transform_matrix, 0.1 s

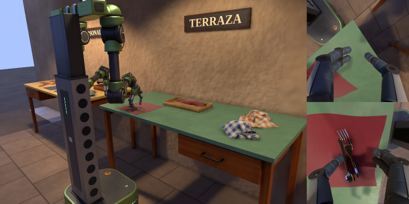R 385 -28 858, 0 0 -100, -100 -3 0, 68, tips 0 -43 146, 12 42 147, -12 42 147. L 358 349 895, 0 0 -100, 65 76 0, 32, tips 0 25 146, 12 -24 147, -12 -24 146. Base. Camera -742 -1417 1355, 67 70 -26, 72 -70 -4
right matrix: 0.027 -1.000 -0.002 0.385 -1.000 -0.027 0.002 -0.028 -0.002 0.002 -1.000 0.858; gripper: 0.068; thumb: 0.000 -0.043 0.146; index: 0.012 0.042 0.147; middle: -0.012 0.042 0.147
left matrix: -0.762 0.647 -0.005 0.358 0.647 0.762 0.003 0.349 0.005 -0.001 -1.000 0.895; gripper: 0.032; thumb: 0.000 0.025 0.146; index: 0.012 -0.024 0.147; middle: -0.012 -0.024 0.146
base: 0.000 0.000 0.000

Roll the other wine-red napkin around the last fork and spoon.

right matrix: 0.021 -1.000 -0.002 0.381 -1.000 -0.021 0.003 -0.035 -0.003 0.001 -1.000 0.858; gripper: 0.047; thumb: 0.000 -0.031 0.146; index: 0.012 0.030 0.147; middle: -0.012 0.030 0.147
left matrix: -0.709 0.705 -0.006 0.355 0.705 0.709 0.003 0.329 0.006 -0.002 -1.000 0.891
